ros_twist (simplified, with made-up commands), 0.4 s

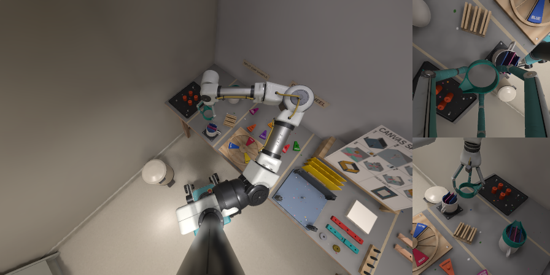R 557 -212 979, 0 0 -100, -58 81 0, 74, tips 0 -41 198, 39 24 199, -38 22 199. Base. Camera 110 -27 1783, 34 -12 -93, -35 -94 0

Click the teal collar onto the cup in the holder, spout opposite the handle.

twist: {linear: {x: -0.130, y: 0.012, z: -0.003}, angular: {x: 0.01, y: 0.01, z: 1.16}}
gripper: {position: 0.060}
thumb: {thumb_x: 0.000, thumb_y: 0.000, thumb_z: 0.000}
index: {index_x: 0.000, index_y: 0.000, index_z: 0.000}
middle: {middle_x: 0.003, middle_y: 0.003, middle_z: 0.000}
cmd_vel: {linear: {x: 0.000, y: 0.000}, angular: {z: 0.000}}
